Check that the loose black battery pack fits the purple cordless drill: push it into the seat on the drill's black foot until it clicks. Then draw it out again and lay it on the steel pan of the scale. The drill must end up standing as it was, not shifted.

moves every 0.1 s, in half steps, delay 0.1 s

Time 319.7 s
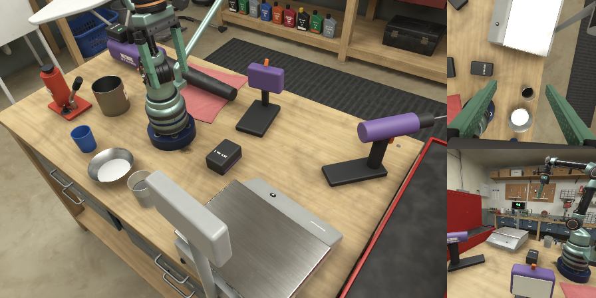C547 R459610408508597479442488419080

hold
R503508503496496500500
R510522508490488498500
R518538516480480496500
R525550521473472495500
R531562525468464493500
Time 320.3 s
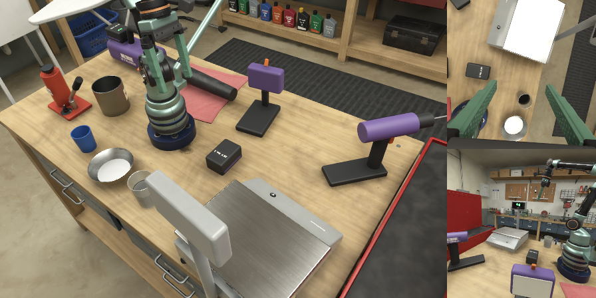C547 R462615410513595470451480415080

R538572531464460493500
R541580536464456494500
R543584540471456498500
R542586544480454505500
R540588550490454511500
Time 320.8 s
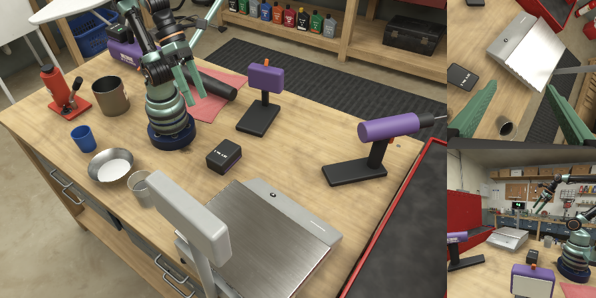C547 R472635418532582452483455412080

R537590551499454518500
R533592553507454525500
R529592553514456531500
R524592553518456534500
R520592553520458535500
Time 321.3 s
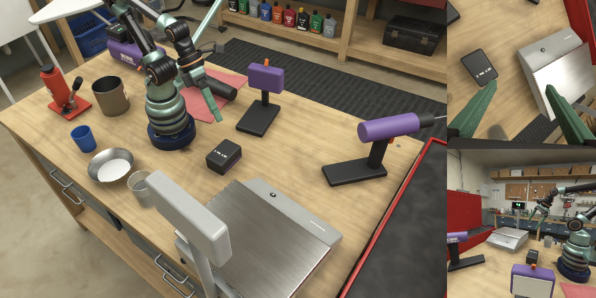C547 R480660431530590469530460413080

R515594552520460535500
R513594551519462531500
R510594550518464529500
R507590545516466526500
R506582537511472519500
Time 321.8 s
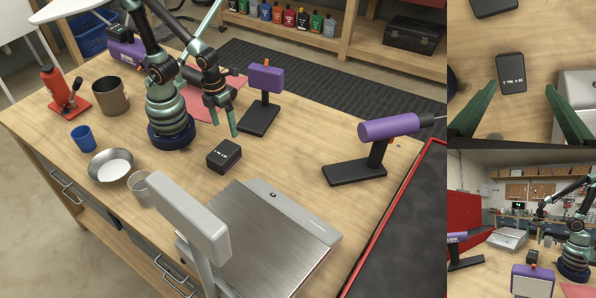C547 R483685443509599494567490426080

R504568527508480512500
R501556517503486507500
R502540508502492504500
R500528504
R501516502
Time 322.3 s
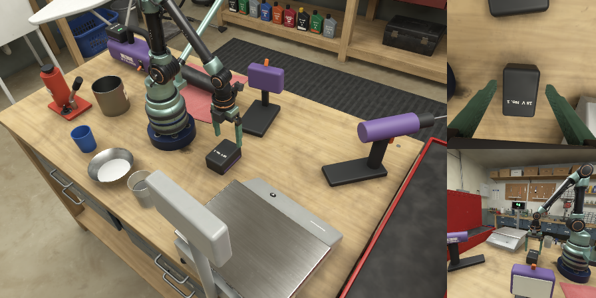C547 R484701449500600500577500437080

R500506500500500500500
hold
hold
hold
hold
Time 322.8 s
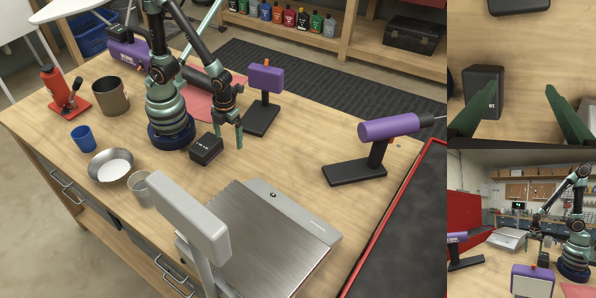C547 R484702449500600500578500437080

R518500492
R541500479500498500500
R563500469
R564500471500498500500
R512500501500498500500
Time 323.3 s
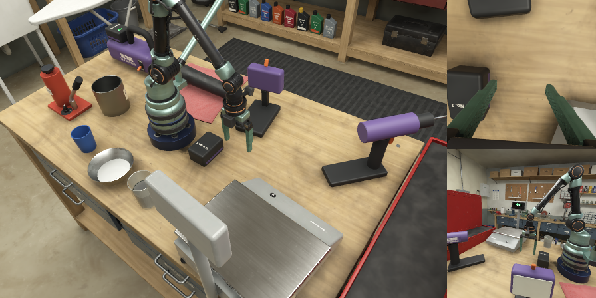C547 R494702444500600500578500438080

R449498532
R422500545
R446500531
hold
hold
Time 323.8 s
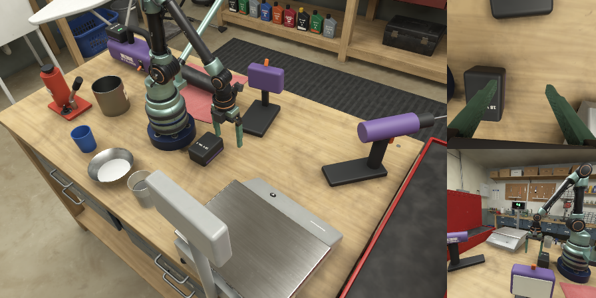C547 R484702450500600500579500438080

hold
R498500501
hold
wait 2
R480500500506498508500
R459500501510496517500
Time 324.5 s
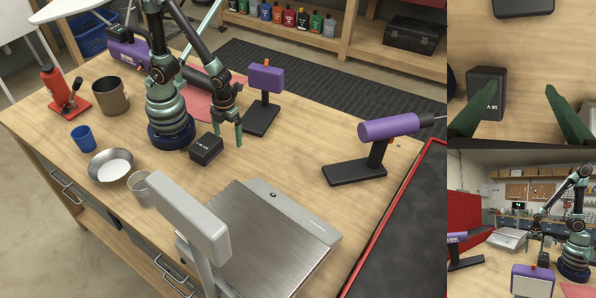C547 R484702451500600500579500438080

R448500502515498522500
R446498503516500521500
R449498504515500519500
R453498504516500515500
R465500505512500512500
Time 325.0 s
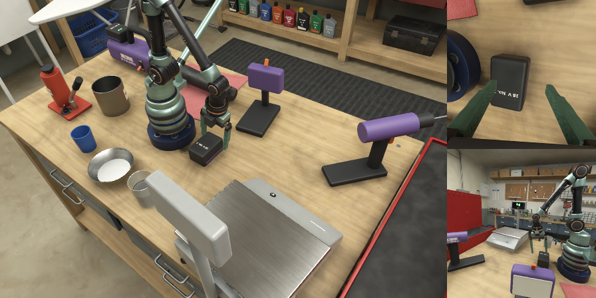C547 R471702451483598513578521441080

R478500504509502509500
R491500504
R499500503501500502500
R501500502
hold
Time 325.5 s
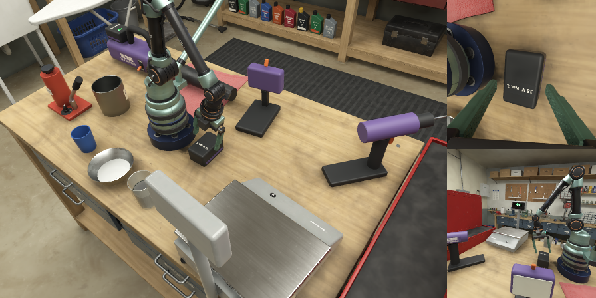C547 R465702451477595520576530442080

R500502500
R497516503
R494530507
R494534507
R495530504
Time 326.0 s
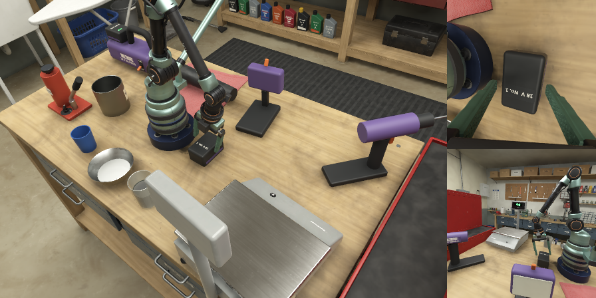C547 R464706452477595520576530442080

R496528502
R498526501
R506518495497500497500
R515510489495500494500
R523510483491500489500
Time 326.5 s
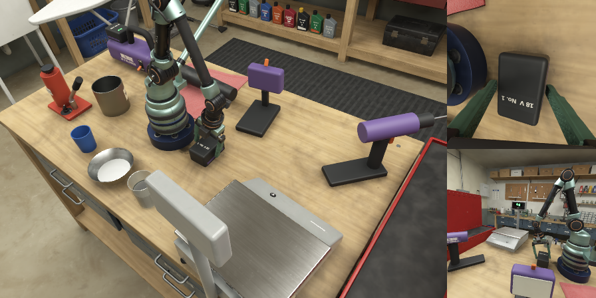C547 R465712452478596519576529442080

R529512478489500485500
R534514473486500484500
R535512471485500483500
R538514472485500481500
R534512473486500484500
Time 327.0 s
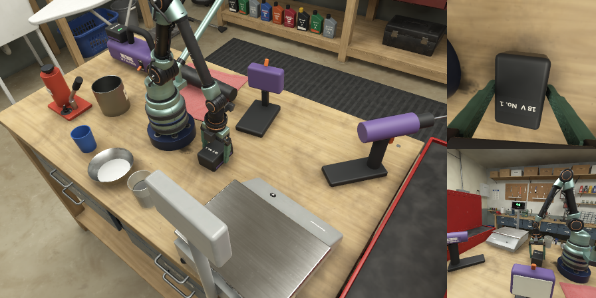C547 R472715446490599508579513440080

R529510478490500487500
R523508483491500489500
R516506488494500492500
R508502494
R503500503499500498500
